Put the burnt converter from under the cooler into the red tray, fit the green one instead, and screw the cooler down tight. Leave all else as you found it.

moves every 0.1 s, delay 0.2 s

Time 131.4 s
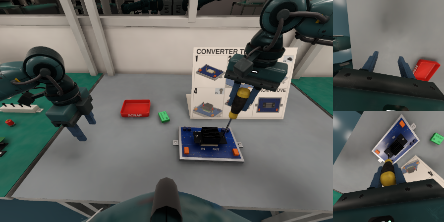C543 R552562325501600501412500548029e615515284 L440585319501600500504499600056e379546277 E500543

R501506500499487500500
hold
hold
R500499499 L509500501500500500510
R500492500 L520500502
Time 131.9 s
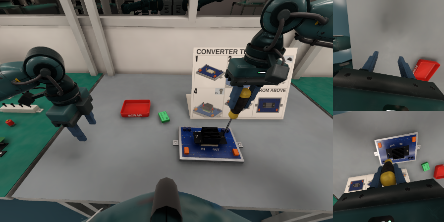C543 R552563326500600501400500496029e616517285 L440586319501600501504499600056e379546277 E500543

R500482500 L531500503
R502476499500502500500 L538500503
R512477497500503500500 L545501503
R525483493500504500500 L549501504e534498534
R537493490500506500500 L551500504e537488533
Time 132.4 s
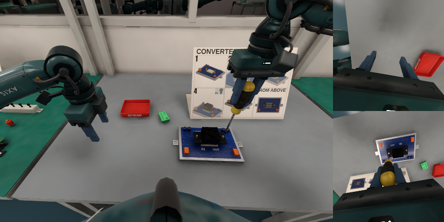C543 R552556325501600500400501498029e615515285 L452585320501600501504499600066e386547287 E500543

R544502487500506500500 L551500504e539489530
R547507486500506500500 L551501504500499500500e543493528
R548507486500506500500 L550501504e543498524
R547507486500506499500 L550500504
R545507487500506499500 L551499504
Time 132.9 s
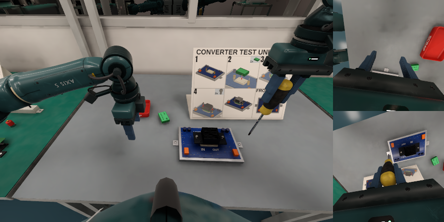C543 R572554320500600500400500507029e626520271 L479586322500600500504500600066e407544304 E500543

R540507488500505500500 L551500504
R535505490500504500500 L551501504
R526503493500503499500 L550501503
R518503495499503499500 L549501503
R510502497 L549502504
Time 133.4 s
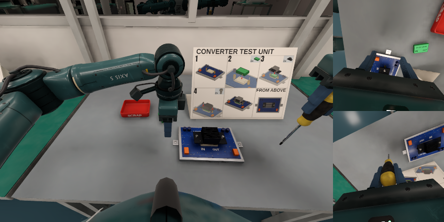C543 R596557313500600500402500518029e634531252 L509586325500600500503500600066e438542314 E500543

L547504503
L541506501
L534507500
L526507500
L519506500
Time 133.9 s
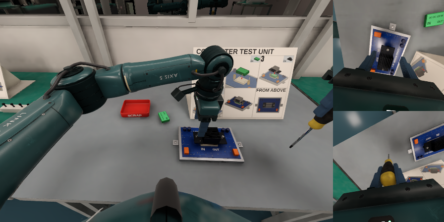C543 R600558312501600500402501520029e635532251 L533588326500600500503500600066e461542312 E500543

L510503500
L503501500
hold
hold
hold
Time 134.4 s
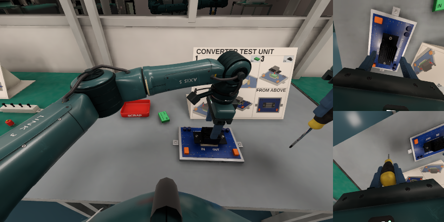C543 R600558312501600500402501520029e635532251 L540590326500600500503500600066e466542311 E500543

L502508498500500500497
L504515497500500500497
L503518498
L501518499
L500515500
L500510500
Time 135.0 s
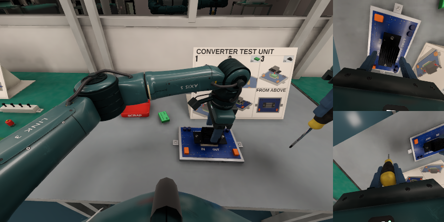C543 R600558312501600500402501520029e635532251 L541595325500600500503500600063e467544310 E500543

L500505500
hold
hold
L500500500500501500460
L500500500500501500460
L500500500500500500460
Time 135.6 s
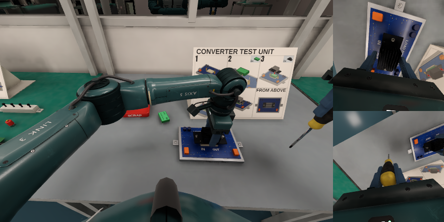C543 R600558312501600500402501520029e635532251 L541600325501600500503500600063e467547310 E500543

L500500500500500500460
L500500500500500500490
L500500500500500500490
L500500500500500500490
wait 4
L500498500
L500496500
L500493500
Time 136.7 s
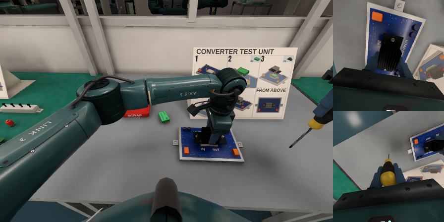C543 R600558312501600500402501520029e635532251 L541600325501600500504500600049e467547310 E500543

L500490500
L500488500
L500487500
L500491500
hold
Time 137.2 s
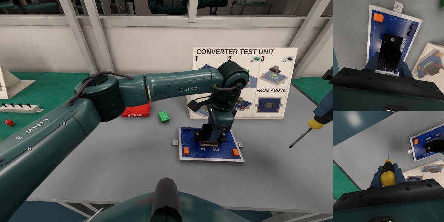C543 R600558312501600500402501520029e635532251 L541595325501600500504500600049e467544310 E500543

hold
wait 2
L492500500
L484499500
L475499501
L469499501
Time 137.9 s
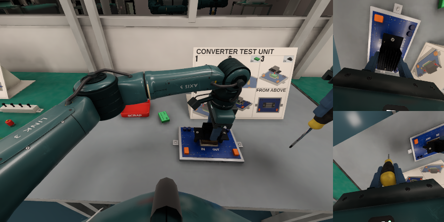C543 R600558312501600500402501520029e635532251 L540594325501600500504500600049e466544311 E500543

L460499502
L454498502
L449498502
L447499502e449506497
L447499502e448507493
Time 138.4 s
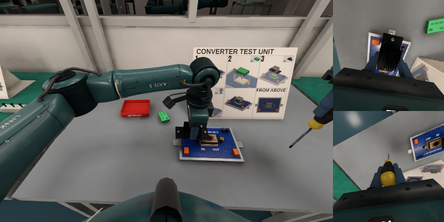C543 R600558312501600500402501520029e635532251 L522593325501600500504499600049e447544314 E500543

L447500502499500500500e450503490
L451505502
L458511502500500500500
L473521501
L487528501
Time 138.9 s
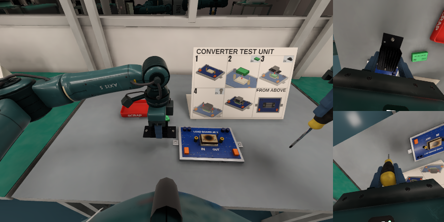C543 R600558312501600500402501520029e635532251 L494594327502600500504500600049e420547310 E500543

L496528501
L499523500
L500517499
L500511500
L500506500
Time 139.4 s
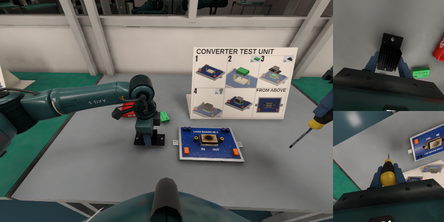C543 R600558312501600500402501520029e635532251 L486607327501600500504500600049e413553306 E500543

hold
hold
L500502500500500499514
hold
hold
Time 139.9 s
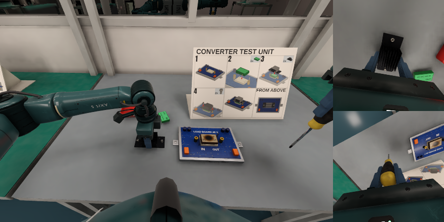C543 R600558312501600500402501520029e635532251 L486610327501600500504500600052e413554306 E500543

hold
hold
hold
L500491500
L500480500500500500491
L503469500
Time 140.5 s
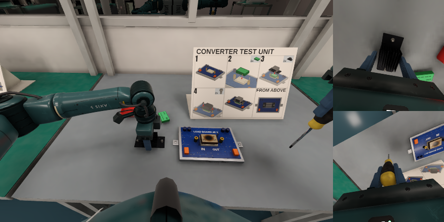C543 R600558312501600500402501520029e635532251 L486610327502600500504500600063e413554306 E500543

L508465500
L524473499
L541485498
L550495498500500501500
L551499498
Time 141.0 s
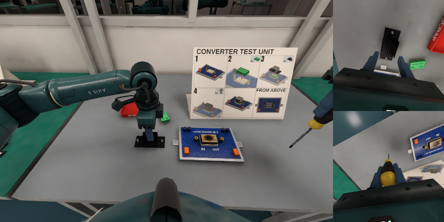C543 R600558312501600500402501520029e635532251 L491596327502600500504500600054e417548309 E500543

L552500497
L552500498
L550500498
L548500498
L543500498501500500500
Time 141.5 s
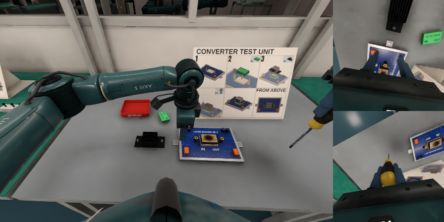C543 R600558312501600500402501520029e635531251 L518595326501600500504500600054e444547314 E500543

L536501499
L525504500
L516507500
L508506500
L502502500500500500500
